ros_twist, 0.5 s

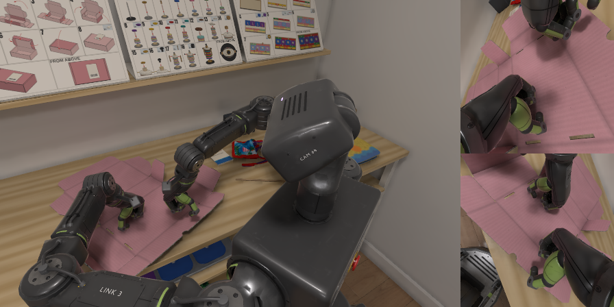R 402 -38 791, -38 -8 -92, 90 20 -39, 9, tips 16 16 107, 20 37 69, 6 44 74, -10 41 66, -21 39 60. L 540 59 744, -3 17 -98, -22 96 18, 7, tips 15 -18 106, 20 -37 68, 6 -44 74, -10 -40 66, -22 -39 60. Base. Camera -78 387 1466, 49 -66 -57, -80 -61 2

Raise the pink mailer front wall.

right_twist: {linear: {x: -0.053, y: 0.004, z: -0.045}, angular: {x: 0.13, y: -0.60, z: 0.00}}
right_gripper: {position: 0.009}
right_thumb: {thumb_x: 0.000, thumb_y: 0.000, thumb_z: 0.000}
right_index: {index_x: 0.000, index_y: 0.000, index_z: 0.000}
right_middle: {middle_x: 0.000, middle_y: 0.000, middle_z: 0.000}
right_ring: {ring_x: 0.000, ring_y: 0.000, ring_z: 0.000}
right_little: {little_x: 0.000, little_y: 0.000, little_z: 0.000}
left_twist: {linear: {x: 0.000, y: 0.000, z: 0.000}, angular: {x: 0.00, y: 0.00, z: 0.00}}
left_gripper: {position: 0.008}
left_thumb: {thumb_x: 0.000, thumb_y: 0.000, thumb_z: 0.000}
left_index: {index_x: 0.000, index_y: 0.000, index_z: 0.000}
left_middle: {middle_x: 0.000, middle_y: 0.000, middle_z: 0.000}
left_ring: {ring_x: 0.000, ring_y: 0.000, ring_z: 0.000}
left_little: {little_x: 0.000, little_y: 0.000, little_z: 0.000}
cmd_vel: {linear: {x: 0.000, y: 0.000}, angular: {z: 0.000}}
